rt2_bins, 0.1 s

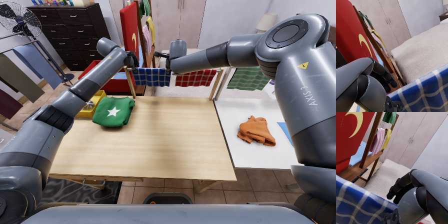R 783 0 1031, 21 18 -96, 98 -9 20, 28, tips 17 25 123, 26 69 125, 6 69 124, -15 69 121. L 791 196 1034, 20 -21 -96, -98 0 -20, 28, tips 17 -24 124, 25 -69 125, 6 -69 124, -15 -69 121. Base. Head 0 50. Camera 127 0 1400, 64 0 -77, 0 -100 0

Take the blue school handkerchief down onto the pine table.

0 128 128 127 128 128 128 181 128 128 128 128 128 128 128 128 128 128 128 128 128 128 127 128 128 128 180 128 128 128 128 128 128 128 128 128 128 128 128 128 128 128 128 128
